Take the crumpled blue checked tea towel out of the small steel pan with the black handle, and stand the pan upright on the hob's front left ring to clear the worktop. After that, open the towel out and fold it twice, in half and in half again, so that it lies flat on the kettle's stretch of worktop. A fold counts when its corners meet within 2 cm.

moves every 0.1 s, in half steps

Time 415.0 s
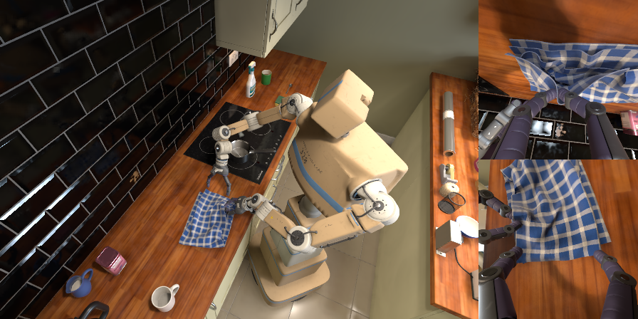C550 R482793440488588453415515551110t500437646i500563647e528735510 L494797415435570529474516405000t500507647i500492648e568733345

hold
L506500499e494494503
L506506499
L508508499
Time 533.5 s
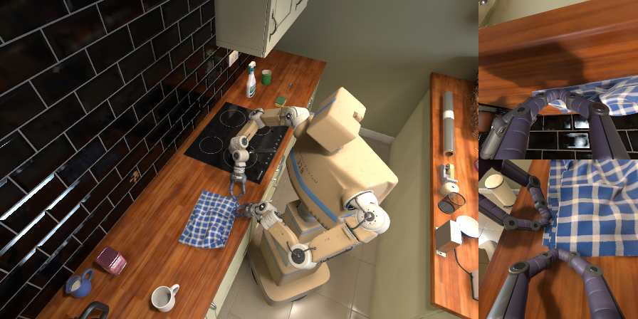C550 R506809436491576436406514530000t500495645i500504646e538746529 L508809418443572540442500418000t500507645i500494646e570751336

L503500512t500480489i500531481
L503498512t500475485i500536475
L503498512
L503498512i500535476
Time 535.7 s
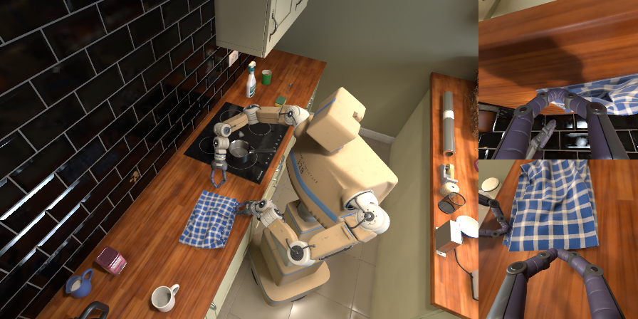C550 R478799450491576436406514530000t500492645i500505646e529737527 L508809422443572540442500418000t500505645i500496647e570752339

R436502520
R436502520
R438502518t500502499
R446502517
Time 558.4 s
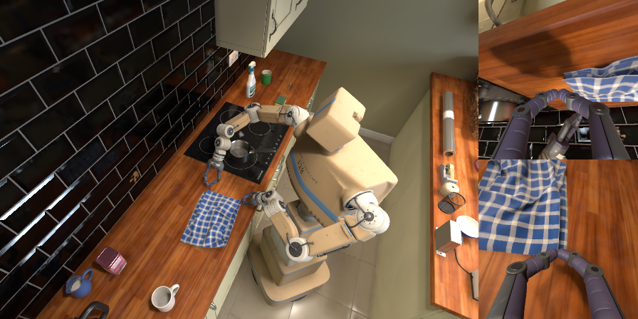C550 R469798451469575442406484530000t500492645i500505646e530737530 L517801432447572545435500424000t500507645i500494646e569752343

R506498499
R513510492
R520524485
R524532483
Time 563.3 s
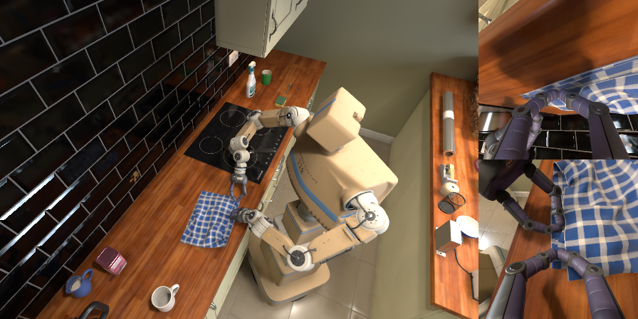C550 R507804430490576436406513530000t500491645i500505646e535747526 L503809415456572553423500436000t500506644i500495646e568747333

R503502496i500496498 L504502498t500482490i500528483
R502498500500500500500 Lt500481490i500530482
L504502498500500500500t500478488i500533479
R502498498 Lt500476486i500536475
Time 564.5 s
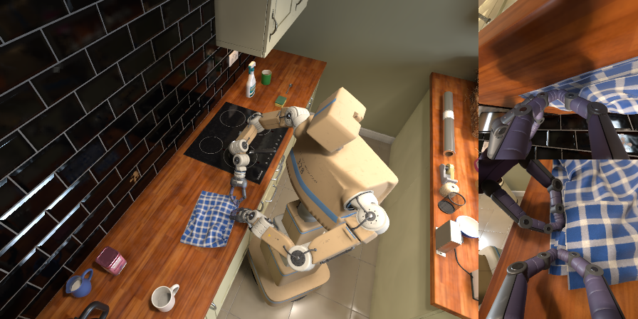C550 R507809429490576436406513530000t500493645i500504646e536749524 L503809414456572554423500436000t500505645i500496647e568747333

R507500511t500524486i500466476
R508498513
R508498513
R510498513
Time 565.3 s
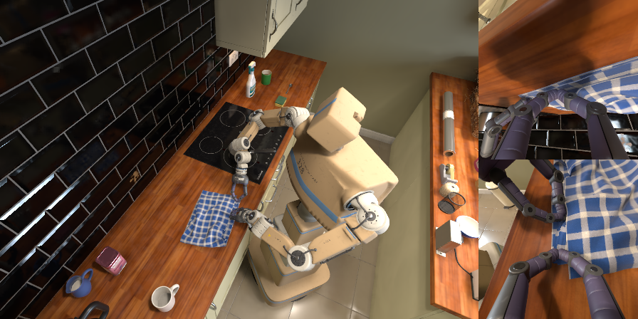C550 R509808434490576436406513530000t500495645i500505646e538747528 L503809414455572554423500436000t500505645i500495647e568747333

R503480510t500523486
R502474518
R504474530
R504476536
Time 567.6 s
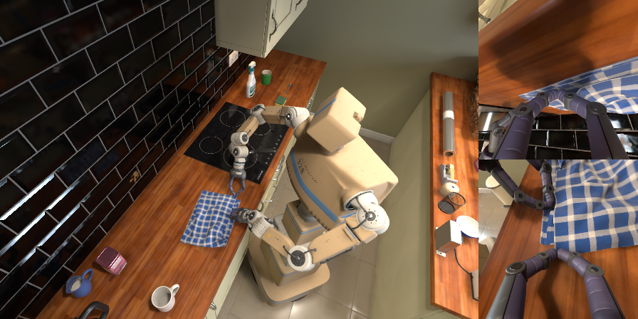C550 R505808442491576436406514530000t500491645i500505646e539743534 L503809414456572554423500436000t500505645i500495647e568747333

R502508498
R505502495t500507498i500490496
R509500493t500516493i500477487
R513500490t500524486i500466476
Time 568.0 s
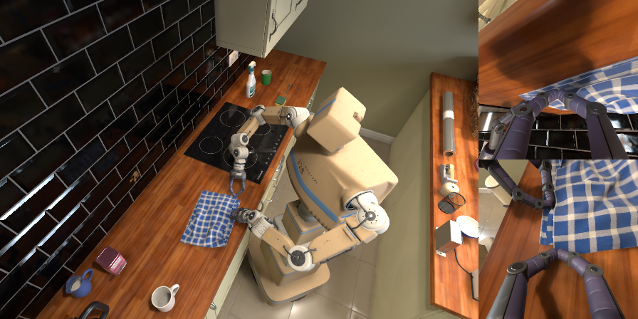C550 R506809442490576436406514530000t500493645i500504646e540743533 L503809414455572554423500436000t500505645i500495647e568747333

R515500490t500524486
R515500490
R515498490
R515498490i500466477
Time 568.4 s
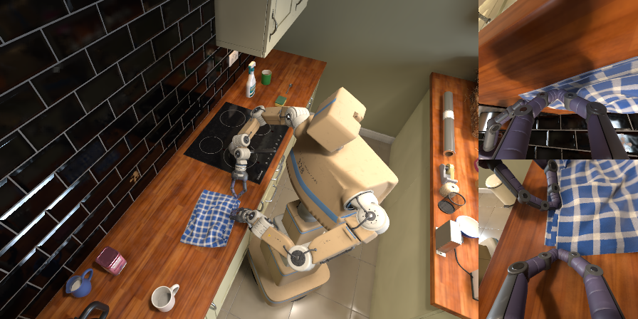C550 R508809440491576436406514530000t500494644i500504646e540744532 L503809414456572554423500436000t500505645i500495647e568747333

R511498493t500523487i500465476
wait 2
Rt500523487
L504500498
R504494500 L506492499
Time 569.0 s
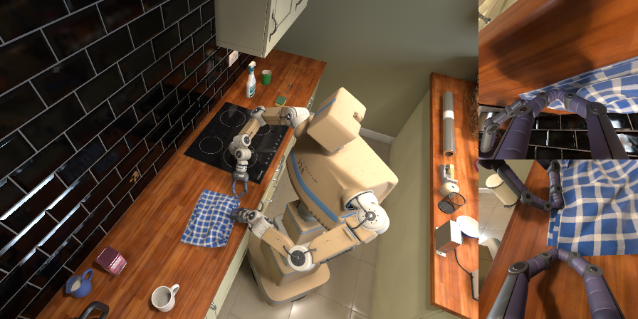C550 R509809439491576436406514530000t500494645i500504646e540745532 L503809414456572554423500436000t500505645i500495647e568747333

R504486501 L508482501
R505478507t500523486 L507472509t500478487i500535476
R508476513 L506472519t500481490i500531481
R508474519 L504476532t500479488i500534478
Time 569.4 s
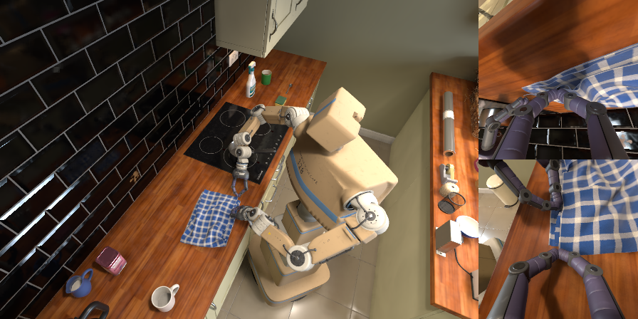C550 R510806441490576436406514530000t500495645i500504646e540742534 L504805417456572553423500436000t500505645i500495647e567746333

R509474523 L498482534t500477486i500537474
R511476525 L492490533t500475485i500538473
R513480525t500520488i500468479 L491500527t500482491i500527483
R510486515t500514492i500477486 L496502515t500483491
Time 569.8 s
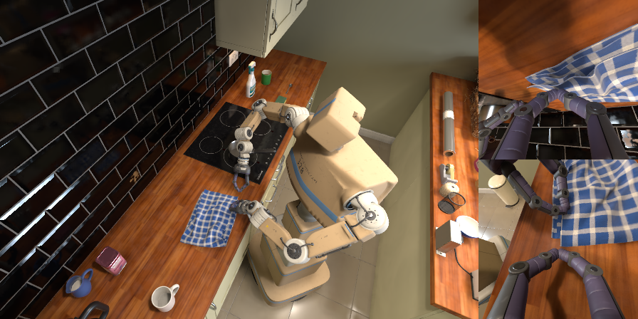C550 R511801446491576436406514530000t500495645i500504646e542737539 L502804424456572553423500436000t500505645i500495647e565745340

Rt500507496i500486493 L500500504t500486492i500523486
Rt500500499i500496498 Lt500491495i500516491
Rt500500499i500498499 Lt500495497i500510495
Rt500500499 Lt500499498i500504497
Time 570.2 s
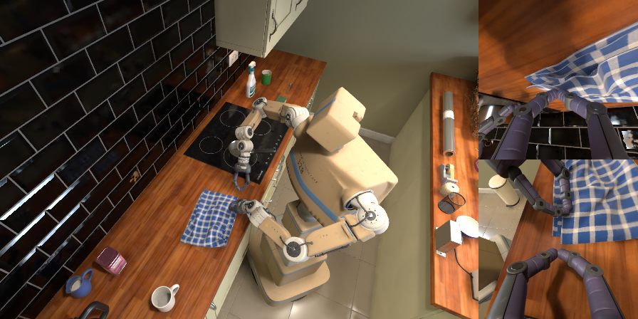C550 R512801447491576436406514530000t500492645i500505646e542736540 L502804424456572553423500436000t500506645i500494647e564745340

Lt500499499
L502504500i500504498
L502510500t500498499i500504498
L504514498
Rt500502499 L504514498t500489495i500518491
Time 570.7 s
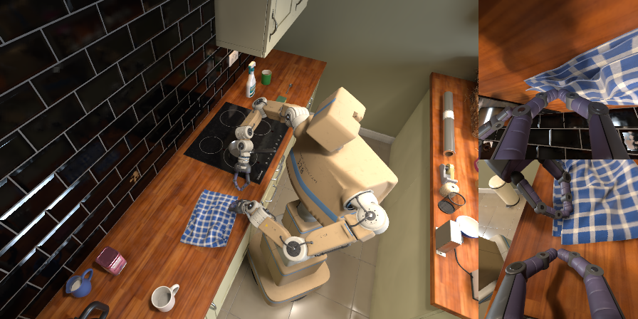C550 R512801447491576436406514530000t500491645i500505646e542736540 L502806424456572553423500436000t500507645i500494647e565746341

L502512498t500481490i500530482
L502506500t500476485i500537474
L501502496t500476486i500536475
L503500492i500536475
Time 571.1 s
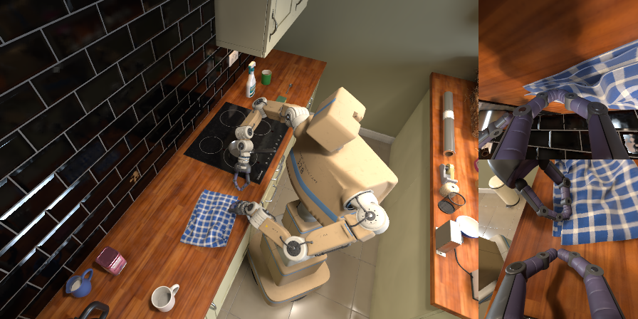C550 R512801447491576436406514530000t500491645i500505646e542736540 L502808424456572553423500436000t500505644i500495646e565746342

L502498488
L500496486t500479488i500534478
L500496484t500484492i500527485
L502498486t500489496i500521491
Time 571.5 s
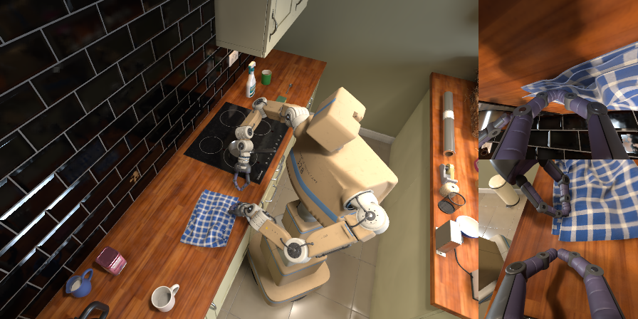C550 R512801447491576436406514530000t500491645i500505646e542736540 L502808422456572553423500436000t500505645i500495647e566746339

L502498486i500521490
Ri500497498 L502498488t500488495
L501498490
hold
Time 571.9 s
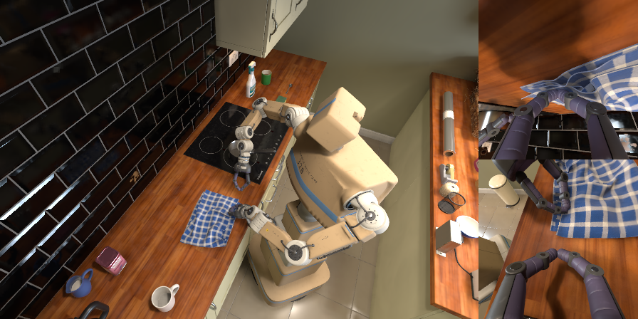C550 R512801447491576436406514530000t500491645i500505646e542736540 L502808419456572553423500436000t500506646i500495648e566746338

Rt500502500i500497499
hold
R503498496
R502498482
R502500464t500502499
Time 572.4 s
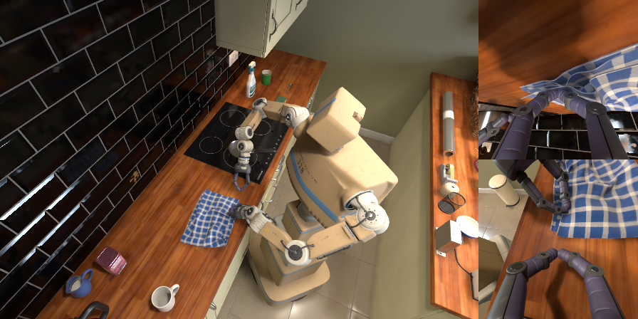C550 R512801446491576436406514530000t500492645i500505646e542737539 L501808419456572553423500436000t500506646i500495648e566746338

R500502454
R500504454e477528464
R499506460t500502499 Lt500485492i500525486
R497508462 Lt500483491i500528484
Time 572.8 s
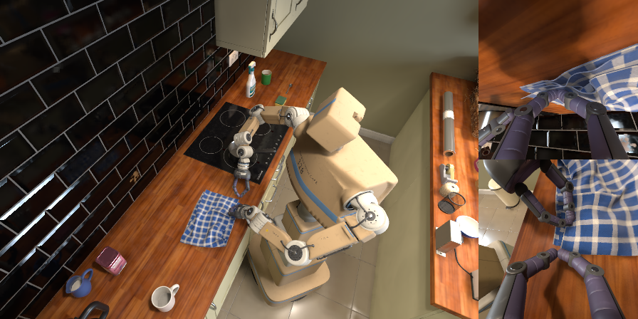C550 R511803436491576436406514530000t500492645i500505646e538743532 L501808419456572553423500436000t500506646i500495648e566746338

R498510464 Lt500480489i500531480
R496512468 Lt500482490i500529482
R497514472 L504496500t500488494i500521489
R500514480
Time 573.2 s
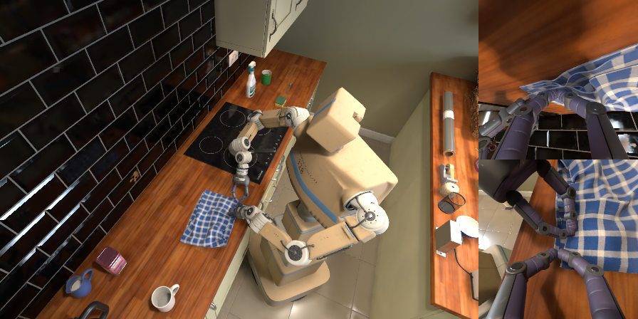C550 R509806430491576436406514530000t500492645i500505646e536748526 L501808419456572553423500436000t500505646i500495648e566746338

R501514490
R501514496
R502510498t500503499i500495498
R502504500t500512495i500483491
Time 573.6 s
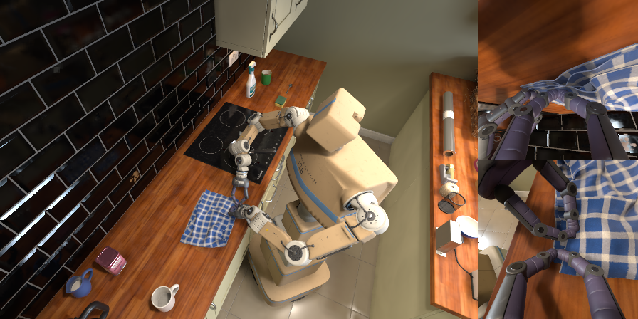C550 R509808428491576436406514530000t500492645i500505646e536750524 L502808419456572553423500436000t500505646i500495648e566746338

R504504503t500521489i500472482
R505504507t500525486i500466477
R506502513 L504498498
R506502517
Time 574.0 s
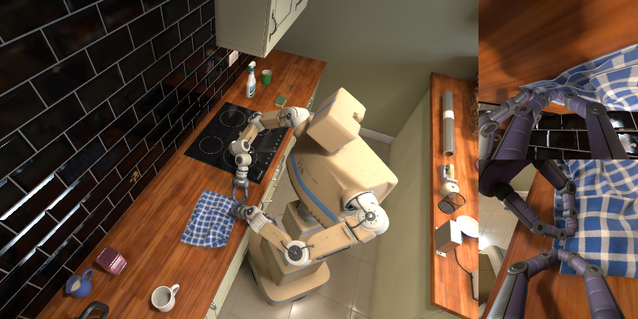C550 R509809429490576435406514530000t500494645i500504645e537749525 L502808419456572553423500436000t500505646i500495648e566746338

R504502518 L504498498
R504502516i500466477
R504502516 L503498496t500485493i500525486
R504502516 Lt500483491i500528483
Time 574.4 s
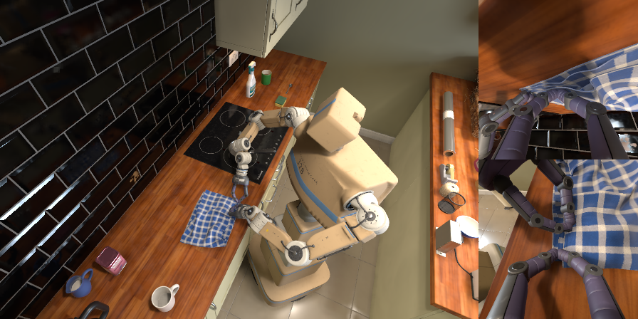C550 R509809432490576435406514530000t500494645i500504645e538748528 L502808419456572554423500436000t500505646i500495648e566747337

R503502512t500524486 Lt500481489i500532480
Lt500479488i500535477
Lt500477486i500537474
R504502503 Lt500476485i500539472
hold
R506498503
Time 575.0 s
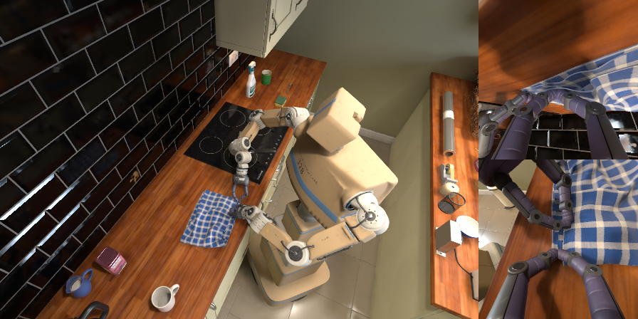C550 R509809433490576435406514530000t500494645i500504646e538748528 L502808419456572554423500436000t500504645i500495648e566747337

R510494501
R512494499
R513494492i500465476 Lt500478487i500536475
R513498490 Lt500484491i500528483
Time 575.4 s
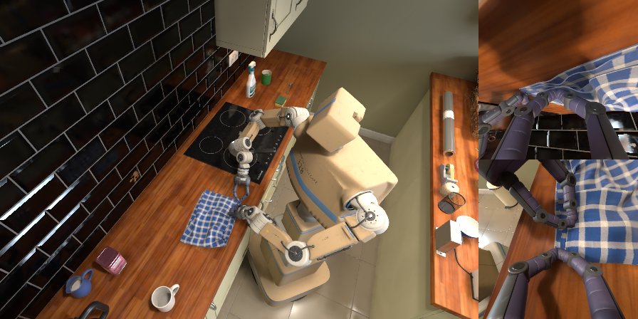C550 R511808433491576436406514530000t500494645i500504646e538748528 L502808419456572553423500436000t500504645i500495648e566747337

R509502493 Lt500489495i500521489
R505506495
R504508498
hold
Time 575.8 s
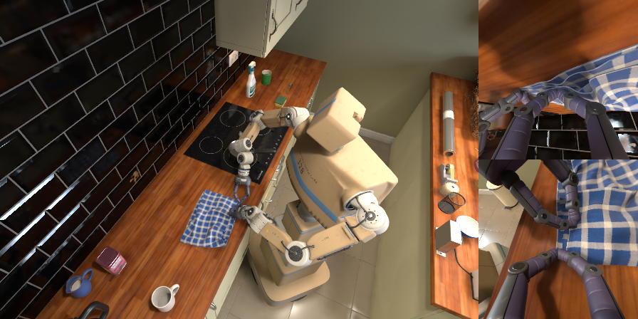C550 R512809432490576435406514530000t500494645i500503646e539748528 L502808419456572553423500436000t500505646i500495648e566747337

hold
L503498496
L503498492
R506506499 L503498490
L505498489
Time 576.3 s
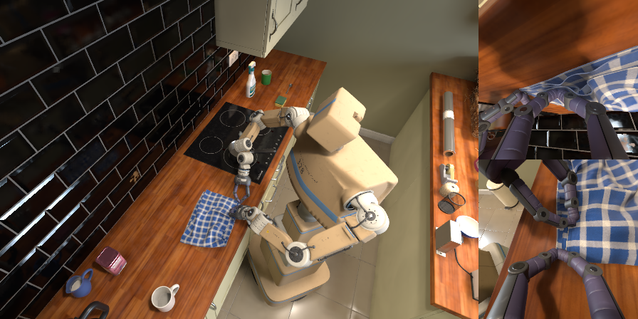C550 R512809432490576435406514530000t500494645i500503646e539749528 L502808418456572553423500436000t500505646i500495648e566747336

L505498489
L505498489
L503498490
L503498490
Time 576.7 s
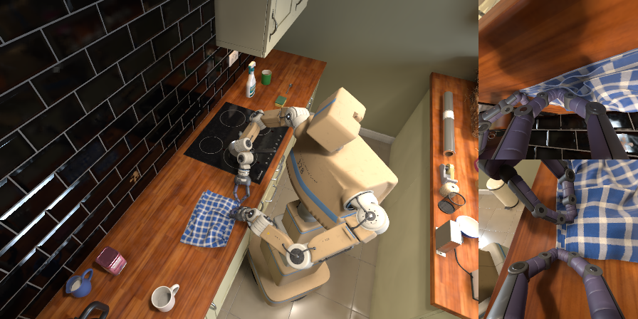C550 R512809432490576435406513530000t500494645i500503646e539749528 L502808416456572553423500436000t500505646i500495648e567747334

Lt500485493i500525486
Lt500483491i500528483
Lt500481489i500532480
Lt500479487i500535477
Lt500477486i500537474
Lt500476485i500539472
Lt500479487i500535476
Lt500485492i500527484
R505504495 Lt500489495i500521489
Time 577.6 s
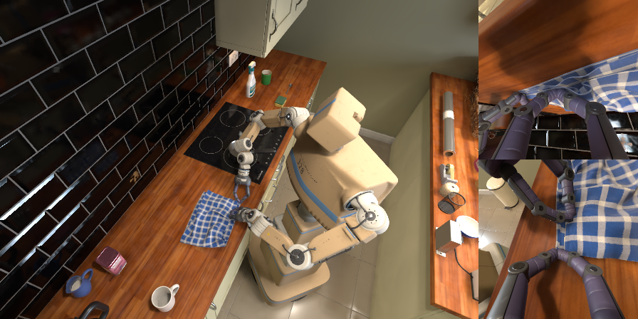C550 R512809432490576435406514530000t500494645i500503646e539749528 L502808415456572553423500436000t500504645i500494648e567747334

R505498491504498498500
R502494482
R497494472
R495496472t500524486 Lt500487493i500523487
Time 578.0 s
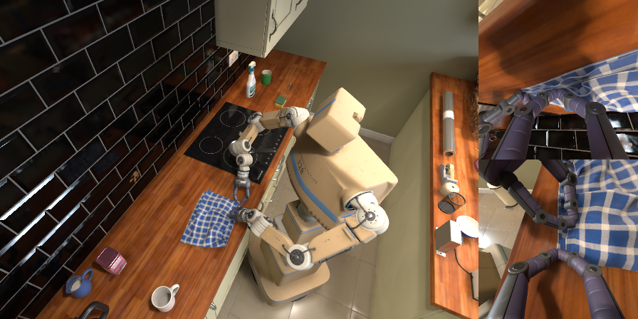C550 R511808428492577436406514530000t500494645i500504646e537750525 L502808415456572553423500436000t500505646i500495648e567747334

R496502480 Lt500484492i500527485
R501506488 Lt500486493i500525486
R501506496 Lt500488494i500521489
R502508500
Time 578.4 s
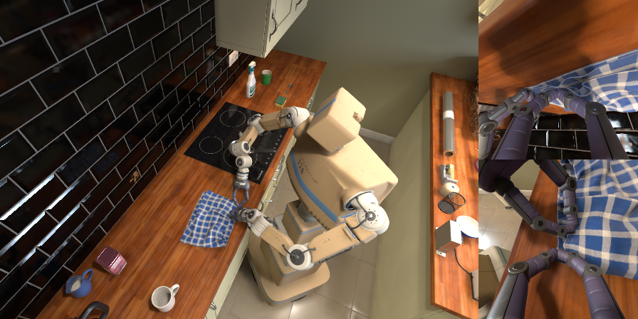C550 R510809426491576436406514530000t500494645i500503646e536751522 L502808415456572553423500436000t500505646i500495648e567747334

R504508503
R507506507
R507506511
R508506515
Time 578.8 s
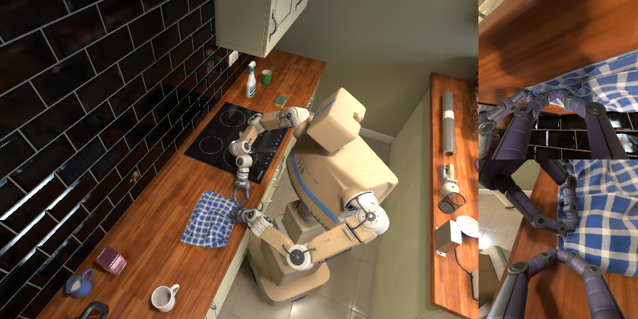C550 R511809427491576436406514530000t500493645i500503646e536751523 L502808415456572553423500436000t500505646i500494648e567747334

R508506517
R508506513
hold
hold
hold
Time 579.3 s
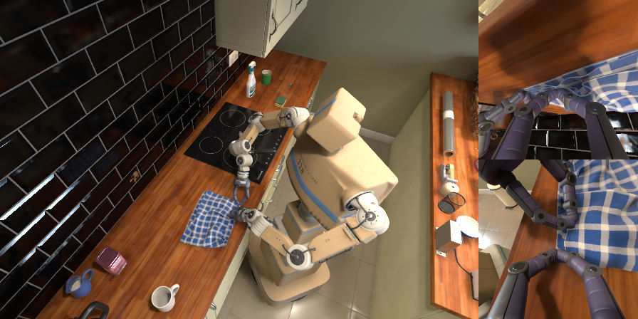C550 R511809429491576436406514530000t500493645i500503646e537750525 L502808415456572553423500436000t500505646i500494648e567747334

L504492498
L506484497
L506480497
L508478497
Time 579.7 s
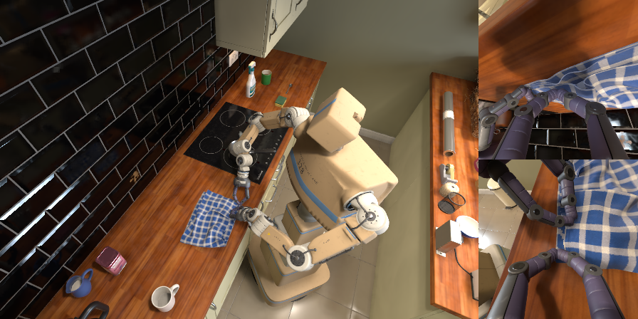C550 R511809429491576436406514530000t500493645i500503646e537750525 L503806415456572553423500436000t500505646i500494648e567746333

L516474498t500486493i500525486
L524470499t500483491i500528483
L529470503t500481489i500532480
L529474503t500494498i500510495
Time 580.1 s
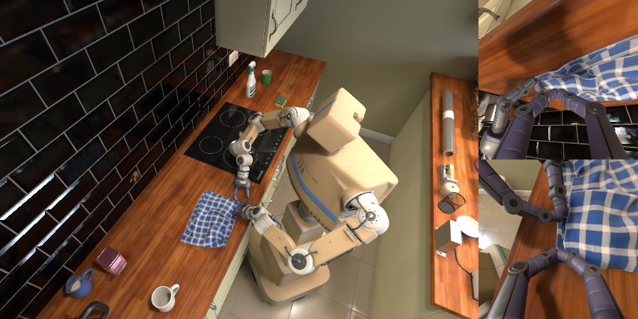C550 R511809429491576436406514530000t500493645i500503646e537750525 L508800415456572553423500436000t500505646i500495648e567745330

L518482502t500493497i500512493
L508492501
Lt500495497i500510494
Li500511495
Lt500498498i500506497
R507506505 Lt500498499
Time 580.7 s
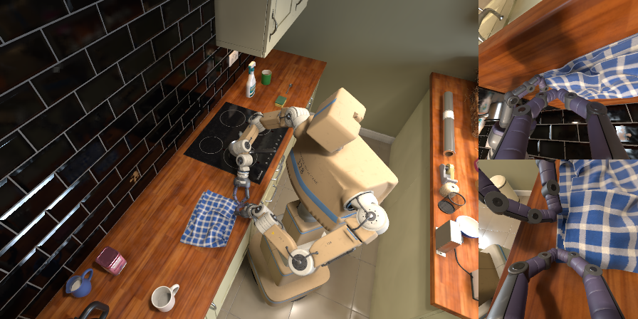C550 R511809429491576436406514530000t500493645i500503646e537750525 L509799415456572553423500436000t500506645i500493647e568745329

R507500507 Lt500498499
R507492511 Lt500498499
R508480517i500466476 Li500505497
R509472523
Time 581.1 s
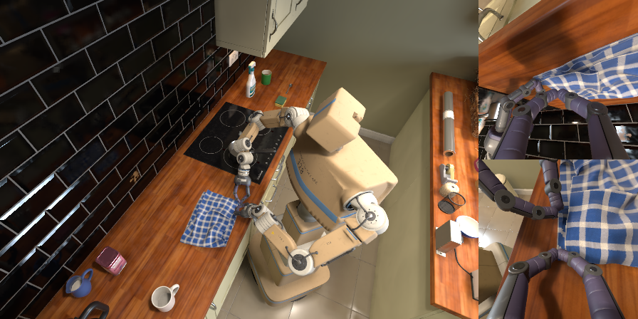C550 R512807432491577436406514530000t500494645i500504646e537749527 L509799416456572553423500436000t500506645i500493647e568745329

R510470533 Lt500498499
R511472539 Li500505498
R512476545
R509482543
